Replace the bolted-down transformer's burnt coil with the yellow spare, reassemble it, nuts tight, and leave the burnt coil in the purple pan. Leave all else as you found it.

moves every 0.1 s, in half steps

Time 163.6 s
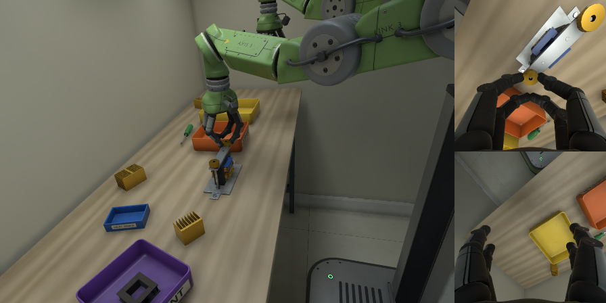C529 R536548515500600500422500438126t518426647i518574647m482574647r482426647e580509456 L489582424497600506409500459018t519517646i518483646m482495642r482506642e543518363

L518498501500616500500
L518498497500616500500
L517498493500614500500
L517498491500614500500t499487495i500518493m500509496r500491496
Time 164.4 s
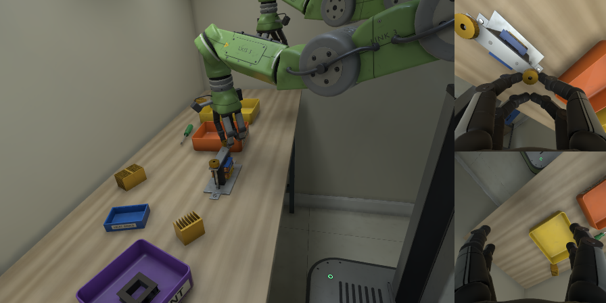C529 R536548515500600500422500438126t518426647i518574647m482574647r482426647e580509456 L495582422506600503462500592022t519519646i518480646m482493643r482507643e543523363

L496498503500454500500t500502500i500499500m500498500r500502500
L493496507500408500500t500505500i500495500m500493501r500508501
L492496510500388500500i500494500m500488503r500512503
L487496507500384500500m500488503r500512503
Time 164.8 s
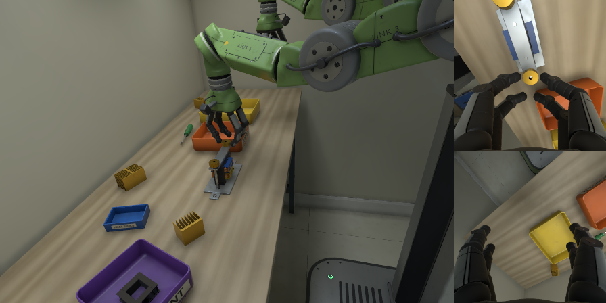C529 R536548515500600500422500438126t518426647i518574647m482574647r482426647e579509456 L493582424503600506412500548032t519524647i518476646m482485644r482516644e543521363

L487498505502386500500i500499500m500490503r500509503
L486498501502386500500
L485498497500386500500r500503501
L484498493500384500500m500498500
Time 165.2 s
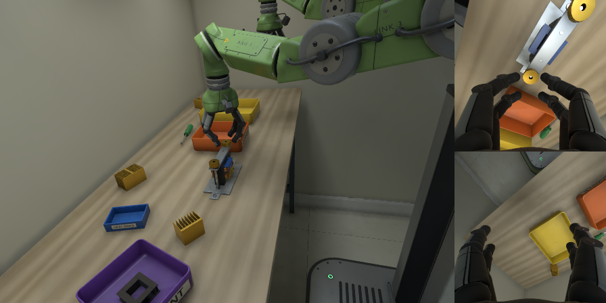C529 R536548515500600500422500438126t518426647i518574647m482574647r482426647e580509456 L489582424497600506407500463032t519524647i518476646m482477647r482523647e543518363

L486500488500384500500
L489498486500386500500r500501500
L493498485500386500500
L495498483500386500500
